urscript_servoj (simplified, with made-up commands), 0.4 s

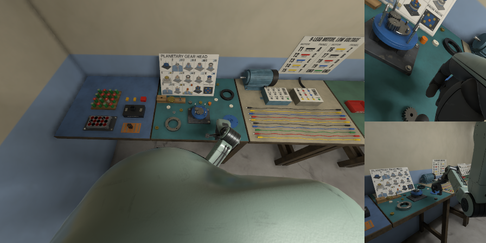R joints 60 -1 115 18 -79 -27, 377 -360 930, 3 -2 -100, 86 -52 3, 20, tips 22 29 129, 23 83 131, 8 53 89, -13 48 80. Torso joints 748. Base. Camera 94 -23 1712, 48 -17 -86, -33 -94 0
servoj([1.0545, -0.0258, 2.0069, 0.3178, -1.3764, -0.4772])
rq_move(211)
set_thumb([0.022, 0.029, 0.129])
set_index([0.023, 0.083, 0.131])
set_middle([0.008, 0.053, 0.089])
set_ring([-0.013, 0.048, 0.080])
set_torso([0.748])
set_base([0.000, 0.000, 0.0000])

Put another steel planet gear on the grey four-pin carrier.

servoj([1.0545, -0.0395, 1.9532, 0.3220, -1.3127, -0.4979])
rq_move(212)
set_middle([0.008, 0.052, 0.089])
set_ring([-0.013, 0.048, 0.079])
